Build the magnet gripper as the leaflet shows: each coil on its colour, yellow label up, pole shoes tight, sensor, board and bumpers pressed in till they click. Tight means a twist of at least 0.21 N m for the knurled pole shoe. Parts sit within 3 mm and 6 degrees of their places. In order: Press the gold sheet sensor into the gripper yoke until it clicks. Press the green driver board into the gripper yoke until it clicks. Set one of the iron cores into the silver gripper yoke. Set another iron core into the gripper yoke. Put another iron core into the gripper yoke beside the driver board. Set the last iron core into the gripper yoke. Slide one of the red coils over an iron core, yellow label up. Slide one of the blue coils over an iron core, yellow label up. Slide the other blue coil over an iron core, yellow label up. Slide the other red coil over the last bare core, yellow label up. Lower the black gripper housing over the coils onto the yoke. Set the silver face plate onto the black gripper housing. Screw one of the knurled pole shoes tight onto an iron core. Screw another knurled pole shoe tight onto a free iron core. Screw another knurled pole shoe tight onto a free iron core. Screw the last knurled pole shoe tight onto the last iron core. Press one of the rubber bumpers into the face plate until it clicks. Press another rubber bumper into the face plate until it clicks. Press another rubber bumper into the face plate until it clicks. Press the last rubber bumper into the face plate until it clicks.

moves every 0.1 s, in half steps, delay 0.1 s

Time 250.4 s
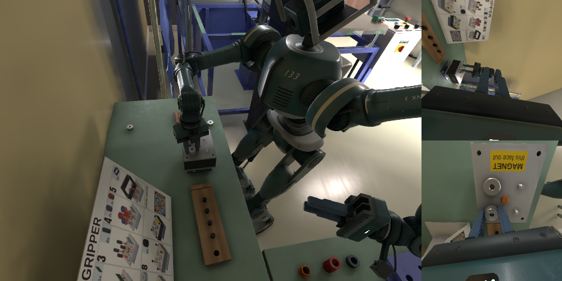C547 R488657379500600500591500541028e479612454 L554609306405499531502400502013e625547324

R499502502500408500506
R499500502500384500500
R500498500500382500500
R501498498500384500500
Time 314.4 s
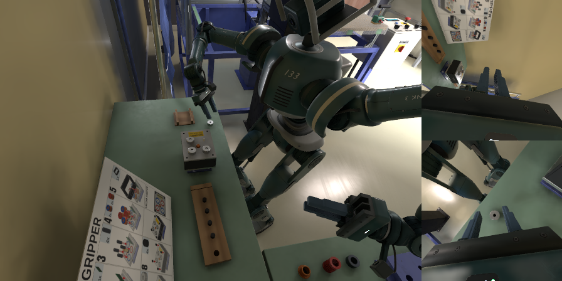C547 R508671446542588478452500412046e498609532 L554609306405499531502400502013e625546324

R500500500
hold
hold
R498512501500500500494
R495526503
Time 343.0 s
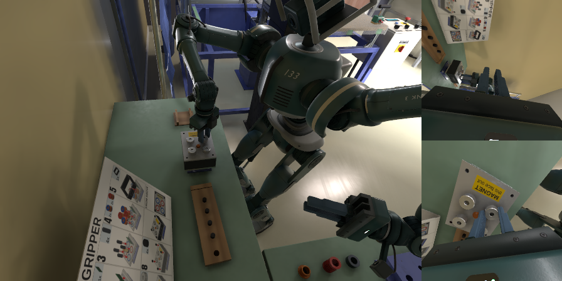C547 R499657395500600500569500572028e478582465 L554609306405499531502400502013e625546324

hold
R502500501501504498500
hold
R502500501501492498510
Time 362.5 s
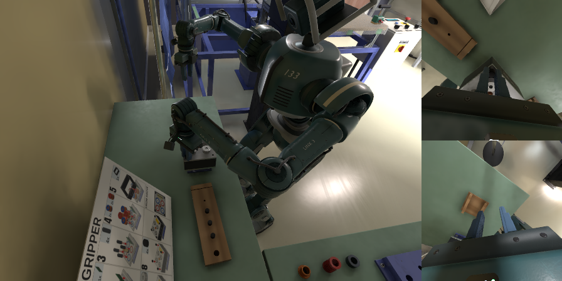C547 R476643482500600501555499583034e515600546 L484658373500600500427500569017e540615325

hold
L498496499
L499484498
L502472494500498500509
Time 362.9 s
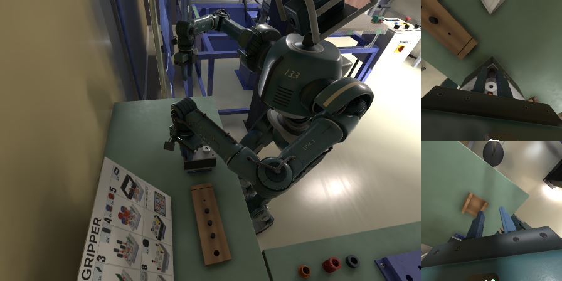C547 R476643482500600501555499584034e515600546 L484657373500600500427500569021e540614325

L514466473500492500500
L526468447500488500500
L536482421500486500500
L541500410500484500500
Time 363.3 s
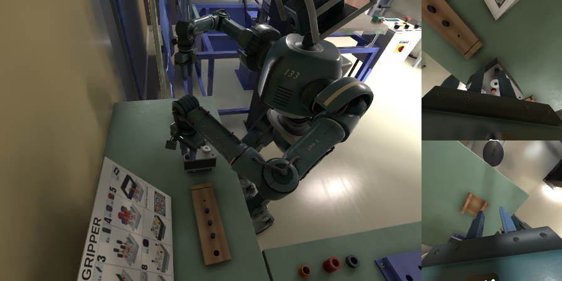C547 R476643482500600501555499584034e515600546 L487650366500600500423500564030e546612318

L544516407500482500500
L544522409498482499500
L543528409499484498500
L540534414501486498500e572506461
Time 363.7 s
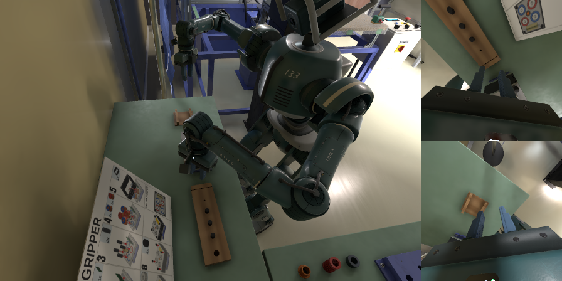C547 R476643482500600501555499584034e515600546 L495653349500600500417500555030e557614309

L534546427500488500500e565510469
L527554443498490499500e550510479
L515552469e528516491
L505538489500498500500e511514499
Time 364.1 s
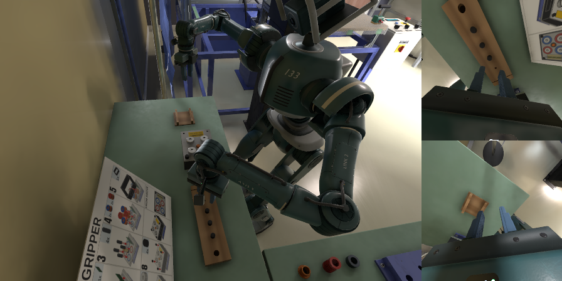C547 R476643482500600501555499584034e515600546 L503662334500600500412500548030e570616302

L500522500
hold
hold
hold
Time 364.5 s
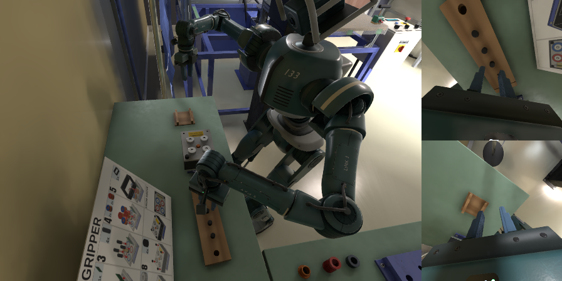C547 R476643482500600501555499584034e515599546 L503667332500600500412500547030e572618302

hold
L499512502500500500494
L499526502
L499544502
L500550500
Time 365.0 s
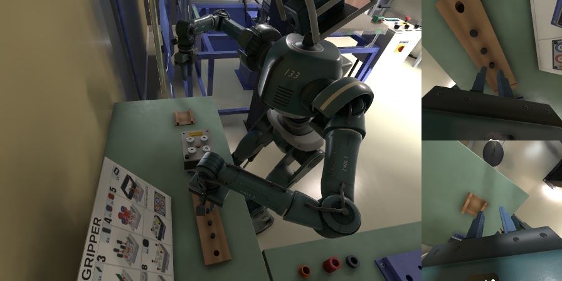C547 R476643482500600501555499584034e515599546 L503671332500600500412500547024e571619302

L500546500
L500534500
L500518500
hold
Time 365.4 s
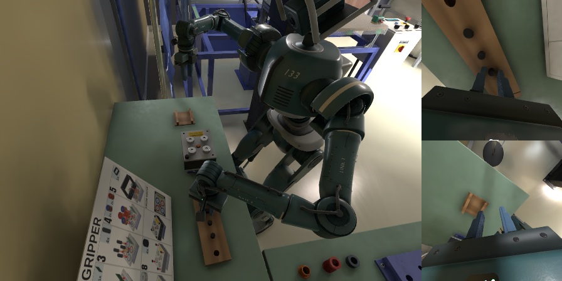C547 R476643482500600501555499584034e515599546 L503679332500600500412500547024e572622303

L500500500
L500500500498500499476
hold
hold
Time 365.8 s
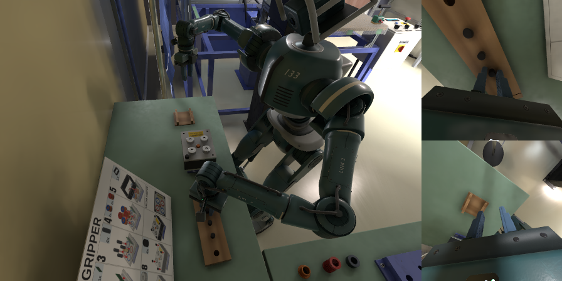C547 R476643482500600501555499584034e515599546 L503680332501600500412501547014e572623303

hold
hold
hold
L500484500
L500468500502498501500
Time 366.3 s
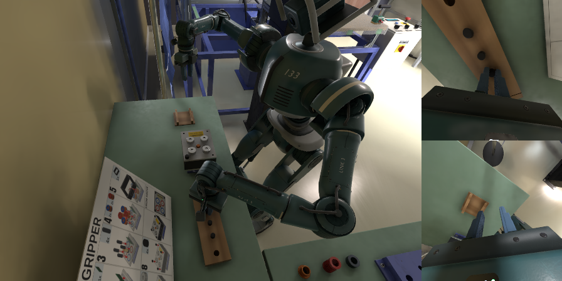C547 R476643482500600501555499584034e515599546 L503679332501600500412501547013e572623303

L500448508502482501500
L501438519500464500500
L502436536500452500500
L506446550501446498500
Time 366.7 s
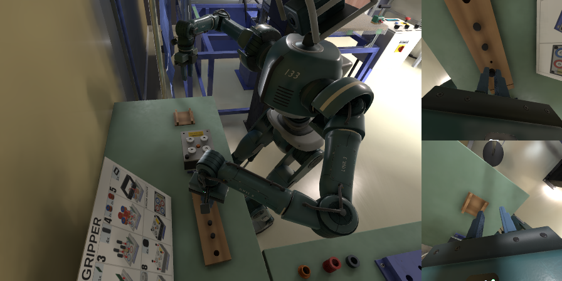C547 R476643482500600501555499584034e515599546 L503667336500600500404500527013e570619303

L507454562501444498500e472488509
L507462569501444498500
L506464571500444500500
L506466571500444500500
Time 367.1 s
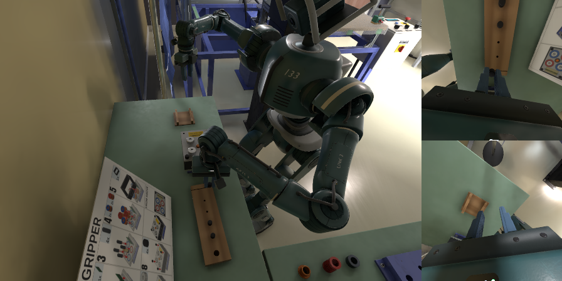C547 R476643482500600501555499584034e515600546 L504659348500600500400500492013e565617305

L507464569500444500500e459478519
L507464569502444499500e459468519
L508464571502442499500e459456519
L508468571502444499500e457462525
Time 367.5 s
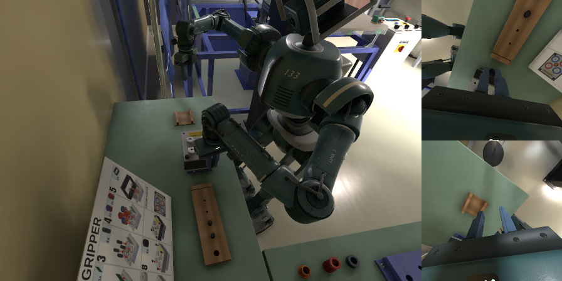C547 R476643482500600501555499584034e515599546 L506651364500600500414500449013e555612310

L508476571500452500500e456474531
L507488569500462500500e461476528
L504508543500478500500e476478518
L501522517e495492503
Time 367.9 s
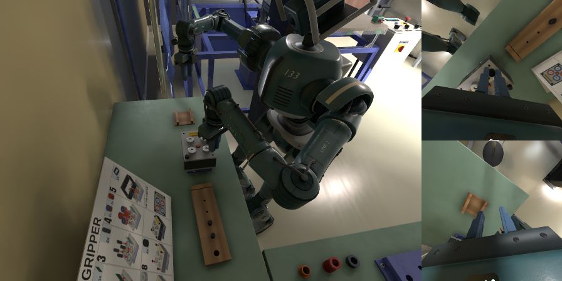C547 R476643482500600501555499584034e515600546 L508648376500600500430500428013e548607314

L499520502
hold
hold
hold
hold
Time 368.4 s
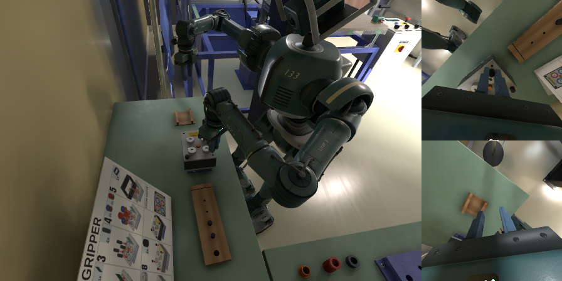C547 R476643482500600501555499584034e515600546 L507651377500600500431500427013e548606315

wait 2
L502502501
L502506499502498499500
L501510498
L498512499
L500510500
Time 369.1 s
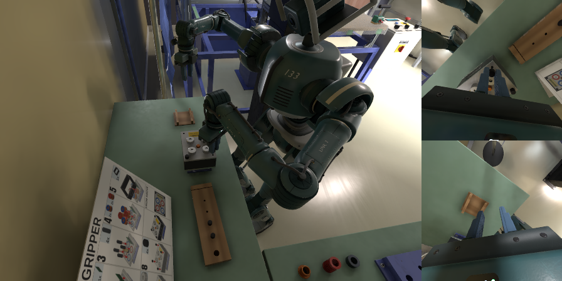C547 R476643482500600501555499584034e515600546 L508652377501600501432501427013e548607314

L500510500
L500510500
L500512500
L500510500
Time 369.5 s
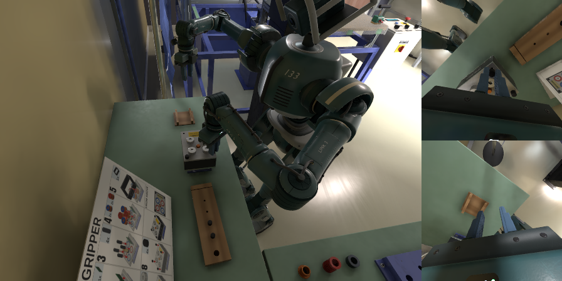C547 R476643482500600501555499584034e515600546 L508654377501600501432501427013e548608315

L500510500
L500510500
L500512500
L500510500
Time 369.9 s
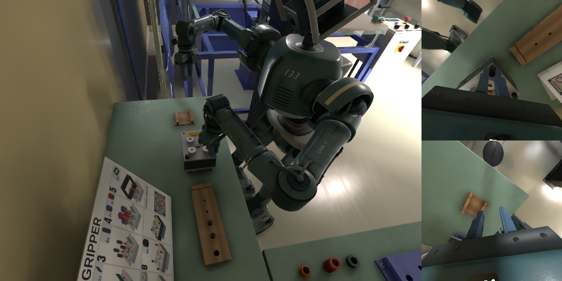C547 R476643482500600501555499584034e515600546 L508657377501600501432501427013e548610315

L500510500
L500510500
L500500500
hold
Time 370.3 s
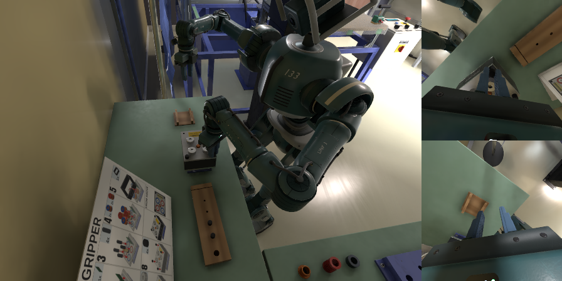C547 R476643482500600501555499584034e515600546 L508658377500600501432501427013e549610315

hold
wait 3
L500506500
L502512501
L502516501
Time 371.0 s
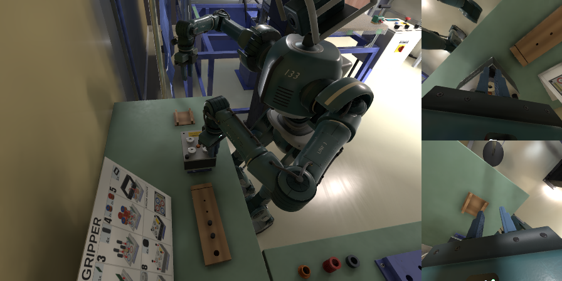C547 R476643482500600501555499584034e515600546 L507658377500600501432501427013e549610315

L502520501
L502520501
hold
L502510501
L502502499
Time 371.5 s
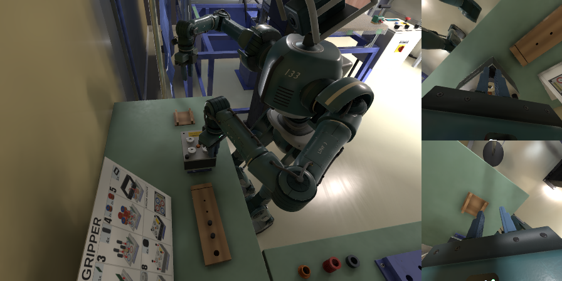C547 R477643482500600501555499584034e515600546 L507658377500600501432500427013e549611315

L502500501
hold
hold
hold
L502500501501500498510
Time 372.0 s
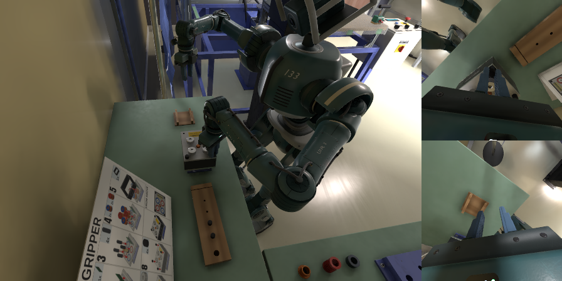C547 R476643482500600501555499583034e515600546 L507658377500600501432501427013e549611315

L502500501501500498508
hold
hold
L501496498
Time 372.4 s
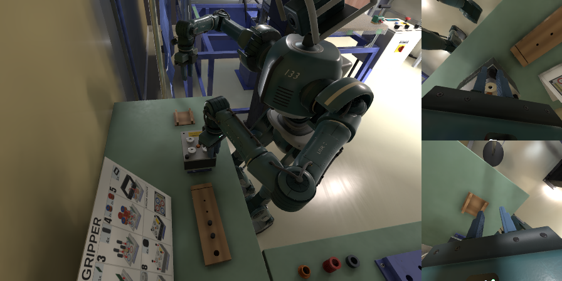C547 R476643482500600501555499584034e515600546 L508658377501600501432501427021e549611315

L499482498
L499468489499500502509
L496470457
L496482420
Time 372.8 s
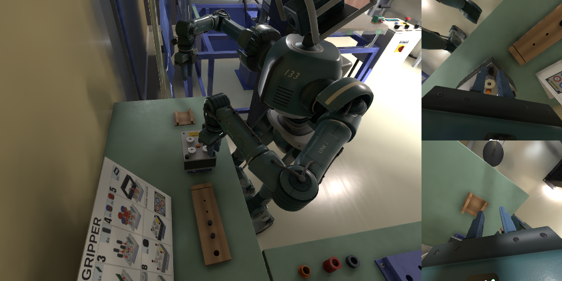C547 R476643482500600501555499584034e515600546 L507653374500600501432501427030e550608313

L495500396
L496510386498500499500
L494516386
L494518386
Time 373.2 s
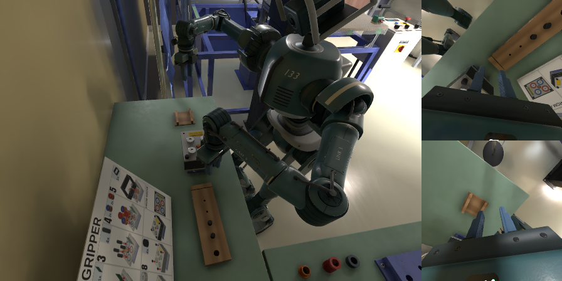C547 R476643482500600501555499584034e515600546 L506654351500600501432501427030e564608304

L494518386e555496475
L496520386
L497532397498500499500
L498546416
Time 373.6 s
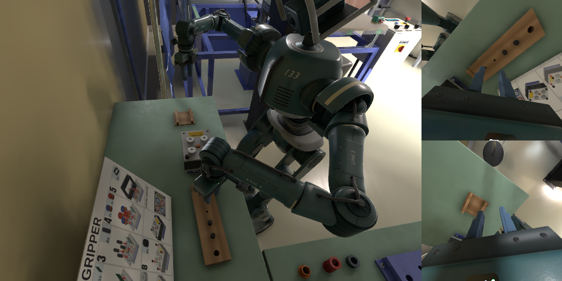C547 R476643482500600501555499584034e515600546 L505659328501600501432501427030e574609300

L498550451
L499542481
L501526498
hold
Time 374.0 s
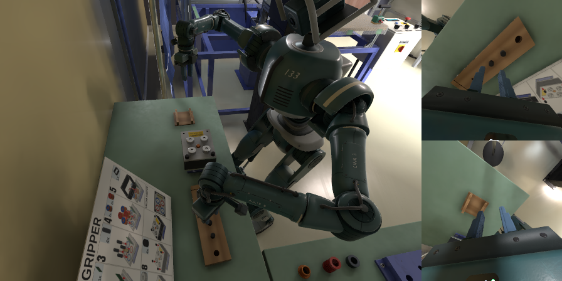C547 R476643482500600501555499584034e515600546 L505667322501600500432501427030e576611299

hold
hold
hold
L500512500500500500494
L499526502
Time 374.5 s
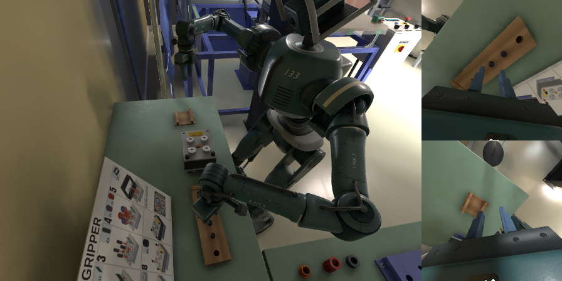C547 R476643482500600501555499584034e515600546 L505667322501600500432501427030e576612299

L501542502499502502500
L501550502
L502546501
L500536500
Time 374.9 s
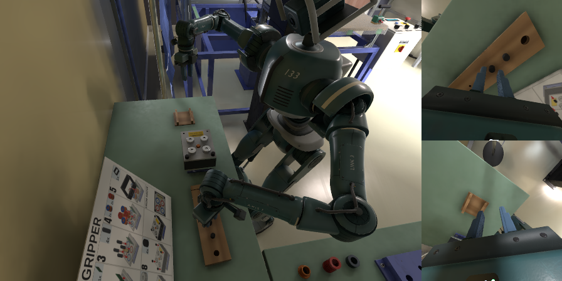C547 R476643482500600501555499584034e515600546 L505677322500600500431500427024e576616300

L500520500
hold
hold
L500498500500500500476
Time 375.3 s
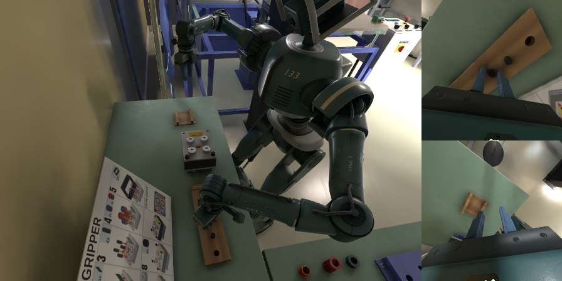C547 R476643482500600501555499584034e515600546 L505680322500600500431500427024e576617300

hold
hold
hold
hold
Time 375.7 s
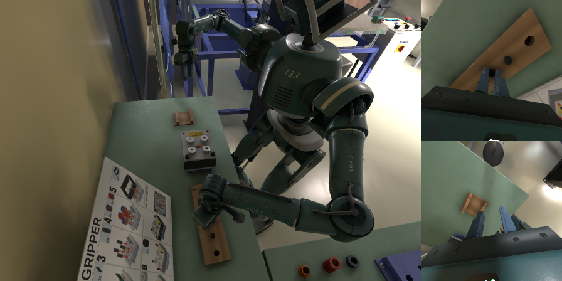C547 R476643482500600501555499584034e515600546 L505680322500600500431500427013e576617300

hold
L500486500
L499468502e499478496
L498444514e495472496
L498428529
L496430555
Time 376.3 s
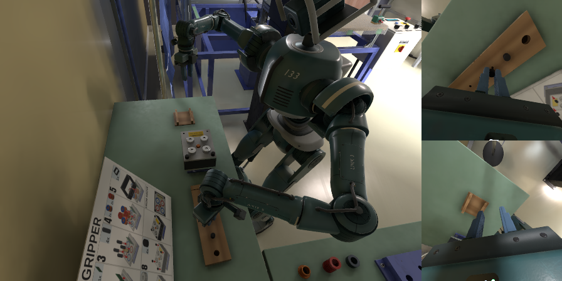C547 R476643482500600501555499584034e515600546 L505673323500600500431500427013e576613300

L495440580
L495450594
L497454597
L496456599
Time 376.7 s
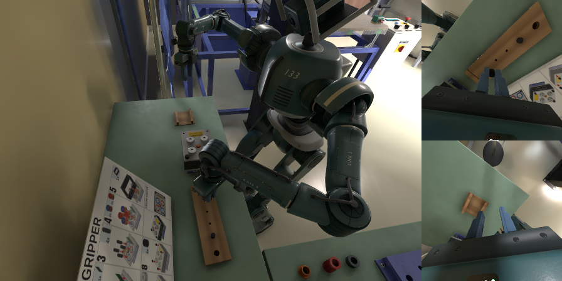C547 R476643482500600501555499584034e515600546 L504660338500600499431499427013e570610301

L496456599e439482530
L495458601502498501500e438478534
L496460599
L495464601
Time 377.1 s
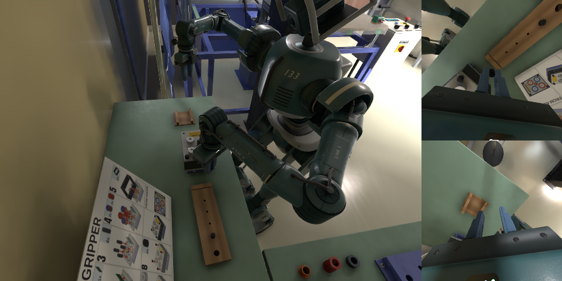C547 R476643482500600501555499584034e515600546 L504651359500600499432499427013e558607307

L497470603
L496480607
L496488607502500499500
L496494607
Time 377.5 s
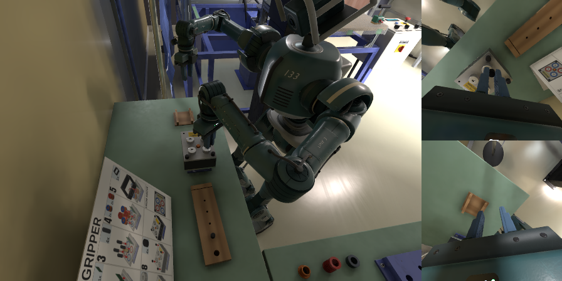C547 R476643482500600501555499584034e515600546 L503645383500600499432499427013e540604322

L496500605
L498510599
L499520583
L497530551
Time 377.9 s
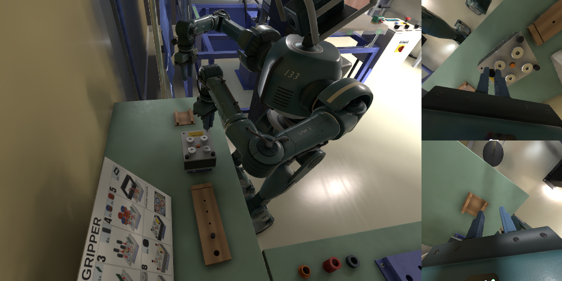C547 R476643482500600501555499584034e515600546 L502646404500600499432500427013e530604337

L498532520e494512515
L499522502e499502502
L501508498e501498498
Le500498500
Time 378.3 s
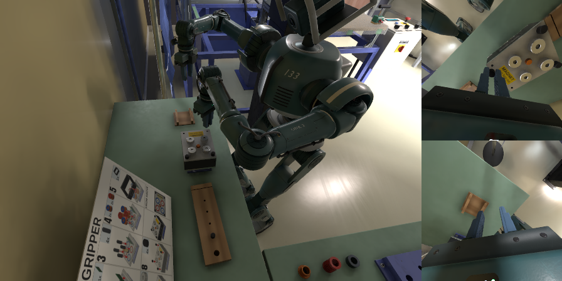C547 R476643482500600501555499584034e515600546 L502651408500600500432500427013e529605339

hold
hold
hold
hold
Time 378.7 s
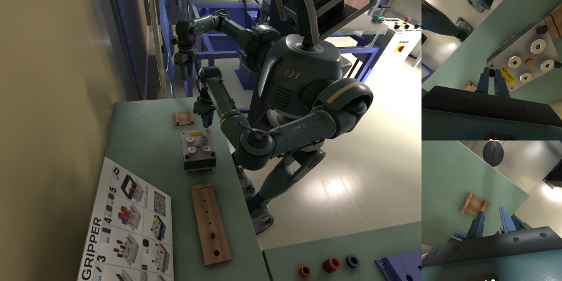C547 R476643482500600501555499584034e515600546 L502651408500600500432500427013e529605339

hold
L500504500
L501508498
L501512498
L500510500
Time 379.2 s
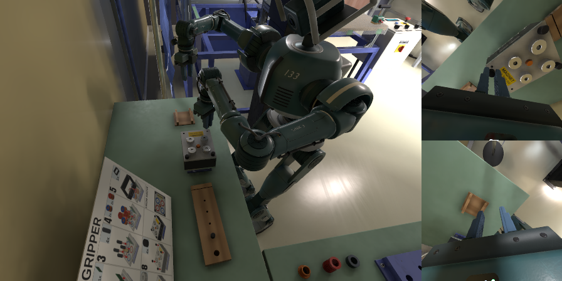C547 R476643482500600501555499584034e515600546 L502652408500600500432500427013e529606339

L500510500
L500510500
L500512500
L500510500
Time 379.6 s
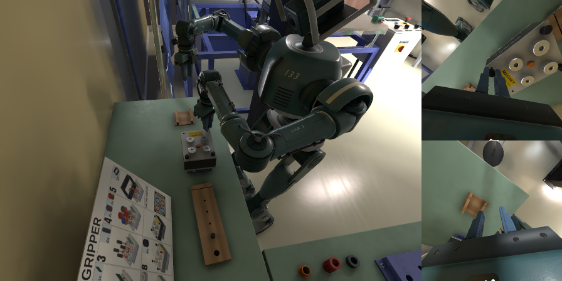C547 R476643482500600501555499584034e515600546 L502655408500600500432500427013e530607339

L500510500
L500510500
L500512500
L500510500
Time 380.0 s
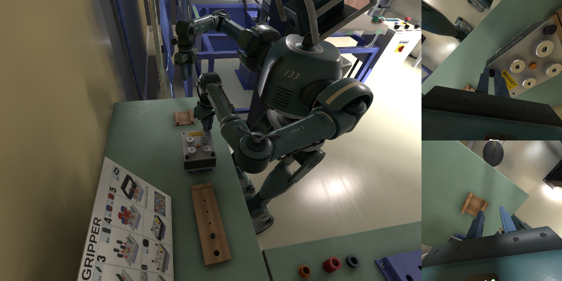C547 R476643482500600501555499584034e515600546 L502657408500600500432500427013e530608339

L500510500
L500510500
hold
L500500500
hold
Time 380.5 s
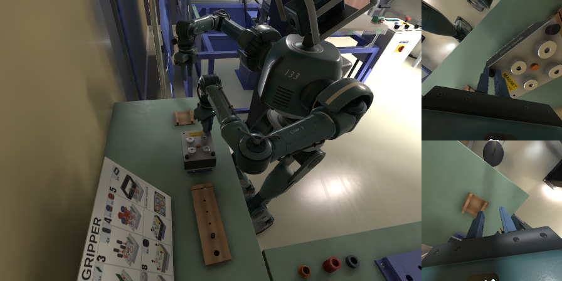C547 R476643482500600501555499584034e515600546 L502658408500600500432500427013e530609339

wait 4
L500506500
L500512500
L500516500
L500520500
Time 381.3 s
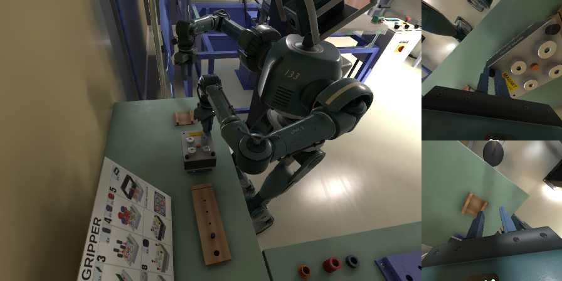C547 R476643482500600501555499584034e515600546 L502658408500600500432500427013e530609339

L500520500
L500518500
L500510500
L500502500
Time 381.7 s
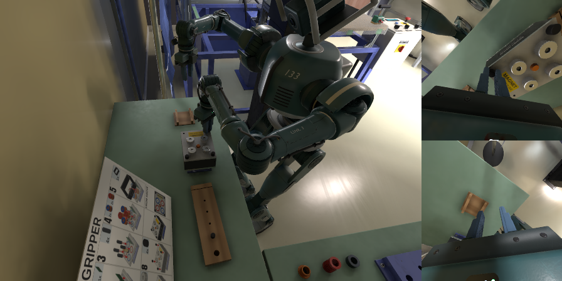C547 R477643482500600501555499584034e515600546 L502658408499600500432500427013e530609339

L500500500
hold
hold
hold
L500498500500502500510
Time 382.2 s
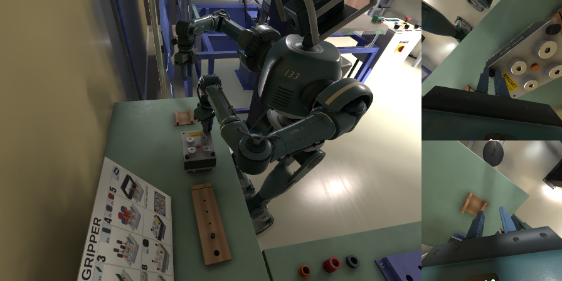C547 R476643482500600501555499583034e515600546 L502658408500600500432500427013e530609339

L500498500500502500508
L500500500500500500500
hold
L500498500
L501484498
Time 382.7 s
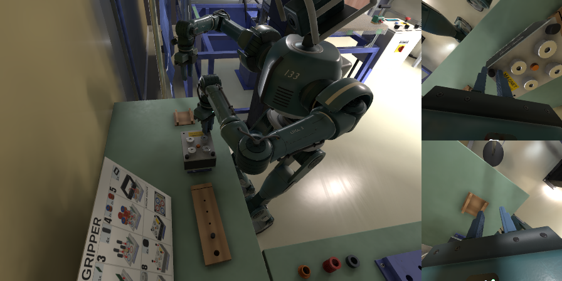C547 R476643482500600501555499584034e515600546 L502658408500600500432500427021e530609339

L500470492500500500509
L502464465
L503470432
L505482406
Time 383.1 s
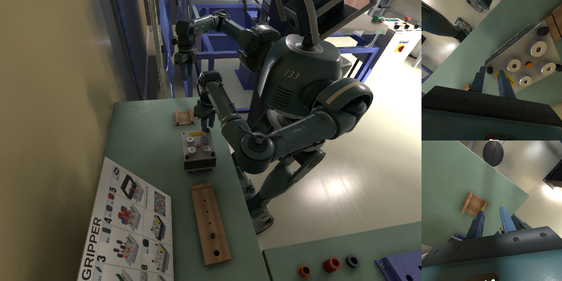C547 R476643482500600501555499584034e515600546 L502652403500600500432500427030e533606333

L506492393
L505500389
L505502391
L507506392e566498438
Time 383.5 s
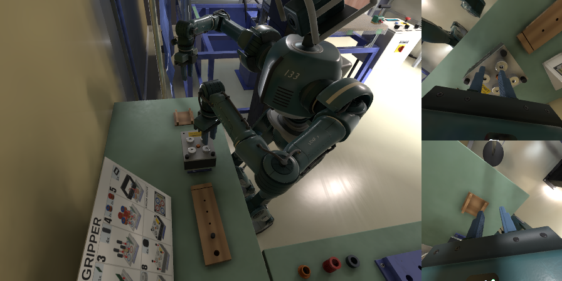C547 R476643482500600501555499584034e515600546 L503650384499600500432500427030e542606320

L507508390498500499500e572496440
L507510390e569496449
L505512389
L505514389
